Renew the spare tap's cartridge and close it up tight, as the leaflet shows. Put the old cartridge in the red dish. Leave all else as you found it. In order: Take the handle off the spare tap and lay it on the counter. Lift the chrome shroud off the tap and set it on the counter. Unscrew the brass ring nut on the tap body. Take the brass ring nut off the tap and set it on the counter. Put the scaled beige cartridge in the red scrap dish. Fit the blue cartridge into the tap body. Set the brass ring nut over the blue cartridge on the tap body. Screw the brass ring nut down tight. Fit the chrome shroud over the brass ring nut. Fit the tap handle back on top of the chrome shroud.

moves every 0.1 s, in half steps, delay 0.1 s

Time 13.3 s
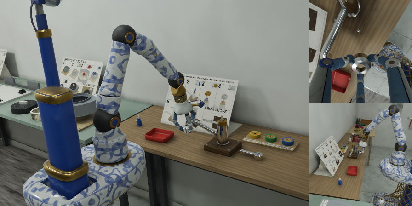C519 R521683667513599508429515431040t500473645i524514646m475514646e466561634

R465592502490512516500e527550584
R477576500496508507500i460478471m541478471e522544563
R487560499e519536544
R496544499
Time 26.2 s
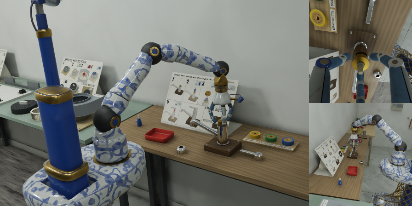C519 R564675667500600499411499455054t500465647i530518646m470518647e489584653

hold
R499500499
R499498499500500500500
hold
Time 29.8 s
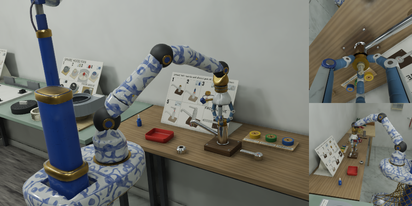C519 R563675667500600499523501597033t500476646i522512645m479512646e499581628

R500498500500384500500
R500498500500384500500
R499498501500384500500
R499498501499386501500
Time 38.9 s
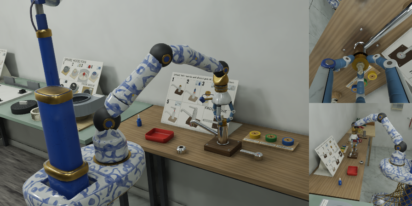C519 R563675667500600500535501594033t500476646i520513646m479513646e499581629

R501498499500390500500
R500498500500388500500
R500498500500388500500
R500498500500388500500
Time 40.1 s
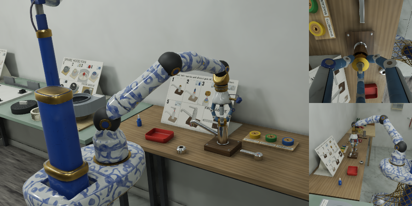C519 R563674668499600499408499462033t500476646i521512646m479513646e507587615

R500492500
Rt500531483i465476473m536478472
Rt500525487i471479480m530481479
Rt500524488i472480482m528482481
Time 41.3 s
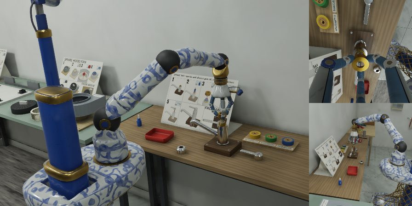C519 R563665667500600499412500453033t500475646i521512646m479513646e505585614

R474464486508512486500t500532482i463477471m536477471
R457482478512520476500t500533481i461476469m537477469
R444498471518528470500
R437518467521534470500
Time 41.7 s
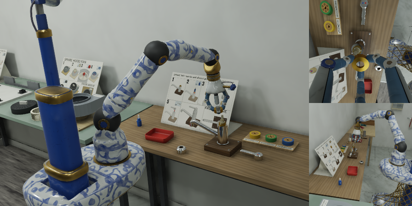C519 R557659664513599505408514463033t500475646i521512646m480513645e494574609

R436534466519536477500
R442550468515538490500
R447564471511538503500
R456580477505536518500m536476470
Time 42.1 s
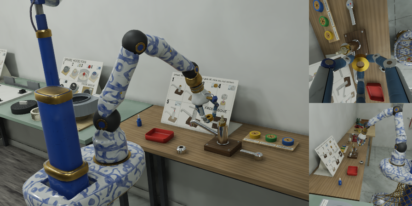C519 R545667657529595512405530491033t500475646i522511646m480513645e475562607

R461592479499536530500
R469598484493536535500
R473598485489538534500e584554511
R477594486491536527500e577554516
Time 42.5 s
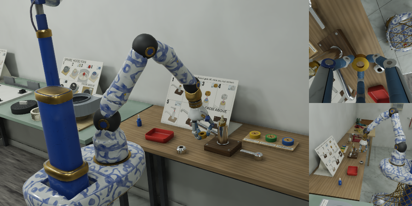C519 R537686653511599505402510516033t500475646i521511646m480513645e484567609

R481588488493532518500e560548522
R487574493496520510500
R493558496
R497540497
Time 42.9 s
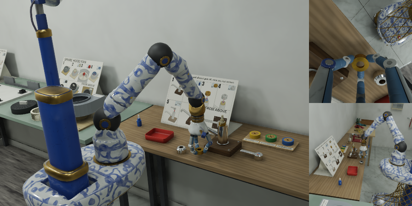C519 R533704651499600499406499535033t500475646i521511646m480513645e498577613

R499528499
R500514500
R500504500i461477470m535475470
hold
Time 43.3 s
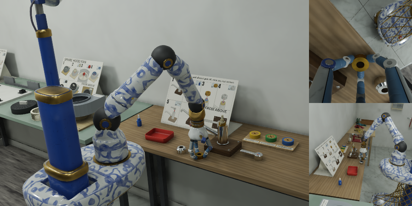C519 R533708651499600499406500535033t500475646i521511646m479513645e501580615

hold
Rt500518492i478487488m521486488
R500502500t500501500i500499500m501500500
R500500500t500499500i501500500m500501500
Rt500499500i501500500m499501500
R500500500t500499500i501500500m499500500
R500494500t500498500i502501500m498501500
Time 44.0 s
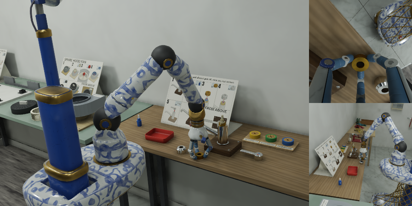C519 R533708651500600499406500535038t500472646i523513646m477514646e501580615

R501474501t500494500i506504500m495502500
R504450501501502499500i506504500m495502500
R511426505506514491500t500497500i503502500
R519408510510528484500i501501500
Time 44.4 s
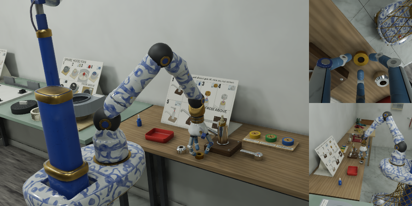C519 R533701651501600500407501536049t500467646i529516646m473516646e498577613

R523396514515536476500
R527394515519540469500
R536396521521542473500
R546400528520544483500
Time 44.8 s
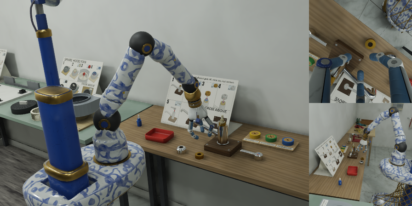C519 R540677655523597509424512563050t500467646i529517646m472516646e477563612

R563412533514546500500
R574428538509550517500
R583454544500550531500
R581480543492544537500
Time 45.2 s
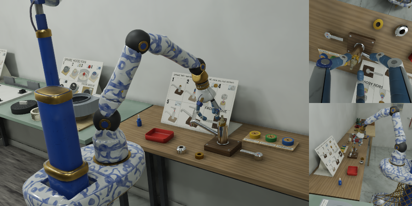C519 R552663661520597509446504584050t500467646i529517646m472516646e478563614

R563516533489530534500
R539542521490518524500
R517554508495508511500
R506550503
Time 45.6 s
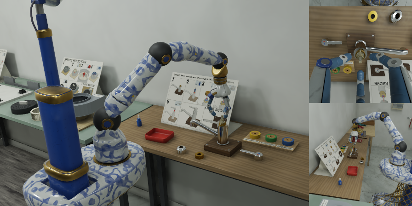C519 R563666667500600500464500593050t500467646i529517646m472516646e498578622

R501532499
hold
hold
hold
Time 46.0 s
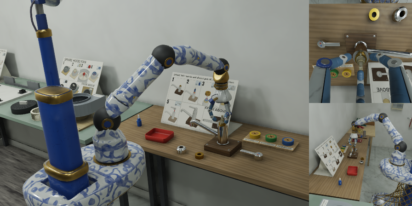C519 R564672667500600500464500593050t500467646i529517646m472516646e501582624

R497504500t500505500i496498500m503498500
R497506500
R499504501t500505500i496498500m503498501
Rt500505500i496498500m503498501
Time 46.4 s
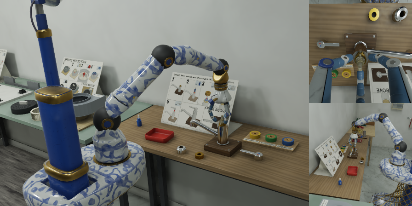C519 R563673667500600500464500593043t500471646i526515646m474515646e501582624

Rt500505500i496498500m504498500
R500500500t500505500i496498500m505497500
Rt500505500i496498500m505497500
Rt500505500i496497500m504498500
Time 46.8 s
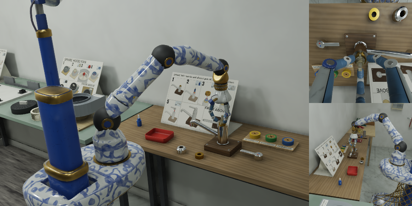C519 R563673668500600500464500593032t500477646i521513646m478512647e501582624

Rt500505500i496497500m505497500
Rt500505500i496497500m505497500
Rt500505500i496498500m505497500
Rt500505500i496498500m505497500
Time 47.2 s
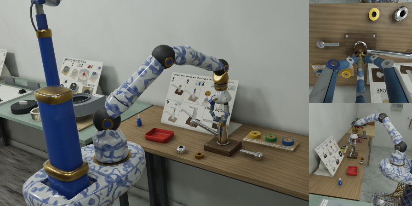C519 R563673668500600500464500593020t500484647i517509647m484509647e501582624

Rt500499500i496498500m505497500
Rt500499500i496498500m501500500
Rt500503499i499499499m503499498
Rt500510496i492495495m510495494
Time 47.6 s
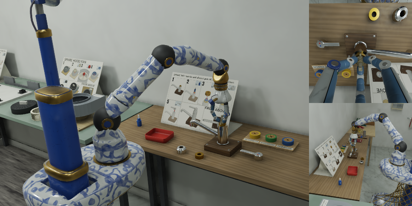C519 R563673668500600500464500593016t500484647i514508647m486508648e501582624

Rt500515493i486492491m517490490
R500498500i485492492
R499488501i486492492
R499476501
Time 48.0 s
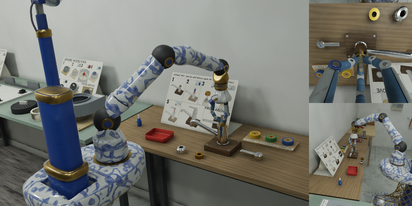C519 R563673667500600500464500593012t500486646i513507646m488507646e501582624

R497462500m515491491
R497450500
R490446504503500494500
R478450512505504489500
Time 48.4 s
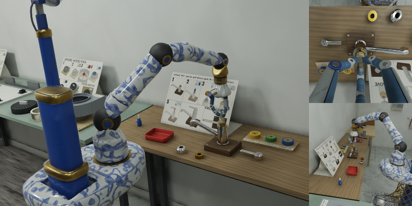C519 R563664668501600500464500593012t500486646i513507646m488507646e499579623

R454464525512510481500
R431480536517516477500
R414490545521520476500i485491491m515489491
R406496551524520478500t500515492i483490489m517488489
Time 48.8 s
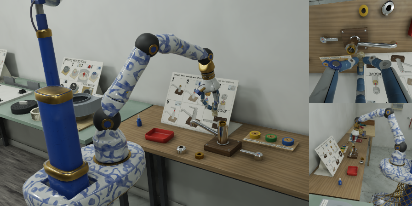C519 R552658674515598508471496596012t500486646i513507646m488507646e486568621

R403500554524520487500t500517491i481489487m519487487
R405502552521520495500i480488487m520487487
R406508554516520504500
R407516552513520510500
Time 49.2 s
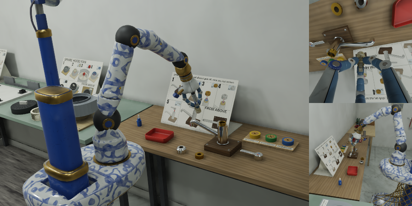C519 R533658685526594520485483597012t500487646i513507646m488507646e468559622

R410526552510520513500
R412534551509520514500
R415542551506520517500
R419550549500520520500
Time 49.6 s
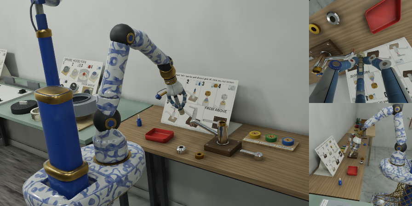C519 R514664695522595523502476597012t500487646i513507646m488507646e463558625

R424560546492520523500
R426564545483520526500
R430566543479520524500e544542573
R437566539478518520500
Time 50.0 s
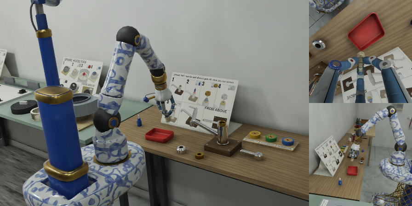C519 R497677705509599513520486597012t500487646i513507646m488507646e467562636

R455556529480514514500
R472544517486510509500
R487524507494504506500t500515492i484490490m517489489
R496508501t500513494i487492493m514490492
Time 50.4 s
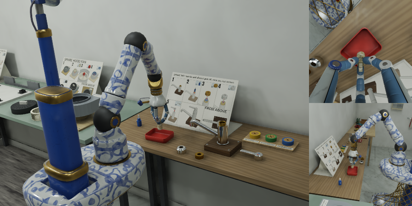C519 R489688710500600499530500596012t500487646i513507646m488507646e473571649

hold
hold
R500518500i486491492
R503536500
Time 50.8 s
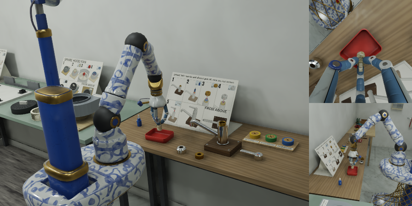C519 R488688710500600500529500596012t500487647i513507646m488507647e474572650

R503544500
R503540500t500514493i485490491m515489491
R500532500501500499500t500515492i483489490m517488489
R500522500t500514492i485490491m515489490
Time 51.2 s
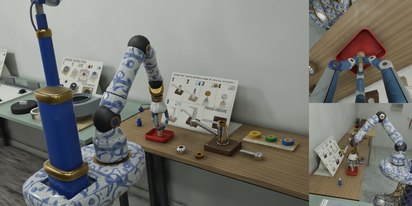C519 R489697710499600500529500596012t500487647i513507646m488507647e476576654

R499512499t500513493i487491492m514490491
hold
Rt500515492i484490490m516489490
Rt500516492i482489489m518488489
Rt500513493i486491491m514490491
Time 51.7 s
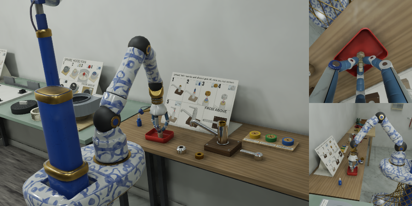C519 R489699710500600500529500596013t500486647i513507646m487507647e476577655

R500502500t500504498i495497498m505497498
R500500500t500499500i501500500m499500500
Rt500499500i501501500m499501500
R500498500t500498500i501501500m499501500
Rt500498500i502501500m498501500
R500492500t500494500i505503500m495503500
R500474500t500489500i509506500m490505500
R499454501t500487500i511506500m489506500
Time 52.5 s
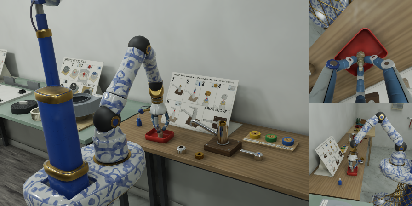C519 R489698710500600500529500596024t500480647i518510646m483510647e476576655

R492444511507504496500i508504500
R479446527515508493500i504502500
R461464552528512491500
R449484573537516491500m499501500
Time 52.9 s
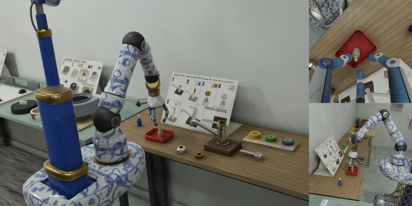C519 R486687714504600508533491594045t500469647i527515646m474515647e471571651

R442496586535520495500
R439500591527520501500
R438500596509520508500
R439500597490520513500
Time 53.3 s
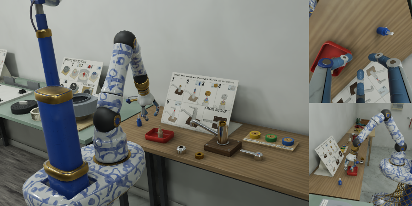C519 R474686732508596527545472585046t500469647i527515646m473515647e462570655

R442500597475520515500
R445502591468518513500
R454510573470516510500
R470516549477512506500
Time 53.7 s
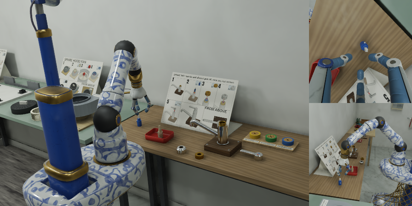C519 R462686751502600508558493581046t500469647i527515646m473516647e459583672

R485510524487506502500
hold
hold
hold
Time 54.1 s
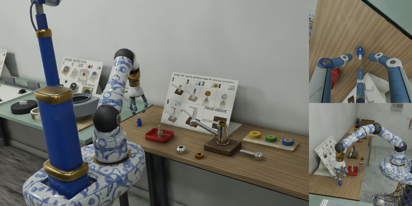C519 R459688755500600499562500579046t500469647i527515646m473515647e457594681

R501514499t500503500i498499500m503498500
R501528499501500501500t500505500i496498500m505497500
R501540499t500505500
R500542500t500505500i496498500m505497500
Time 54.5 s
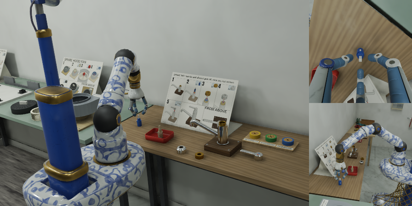C519 R459692755500600500562500579039t500473647i524514646m476514647e457595681

R500538500t500505500i496498500m505497500
R500532500t500505500i496498500m505497500
R501518499t500505500i496498500m505497500
Rt500505500i496498500m505497500
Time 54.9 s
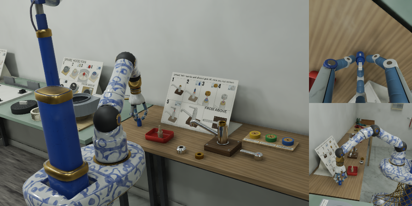C519 R459700755500600500562500579027t500479647i520512646m482510647e458598683

Rt500505500i496498500m505497500
R500500500t500505500i496498500m505497500
Rt500505500i496498500m505497500
Rt500505500i496497500m505497499
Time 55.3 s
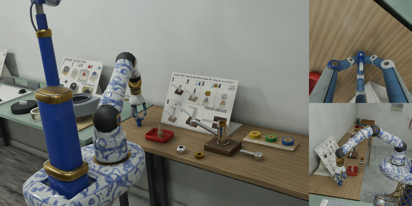C519 R459700755500600500562500579016t500485647i516509647m487507647e458599683

Rt500503498i496498498m505497497
Rt500510495i488493493m513492492
Rt500516491i481489488m520488486
Rt500517491i479488487m522488485
Rt500511494i486492492m516491490
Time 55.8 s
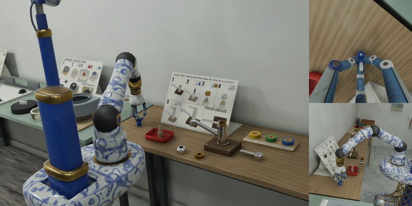C519 R459700755500600500562500579012t500487647i514508646m489506647e458599683

Rm515491491
Rt500511494
hold
R500496500
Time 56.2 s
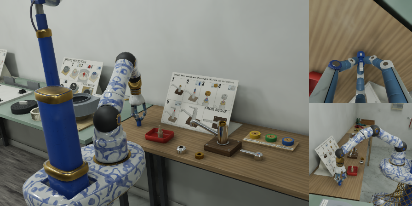C519 R459700755500600500562500579012t500487646i514508646m489506647e458599683

R501482499e507492493
R506466494501498499500
R522450480507494498500
R540438464513488498500
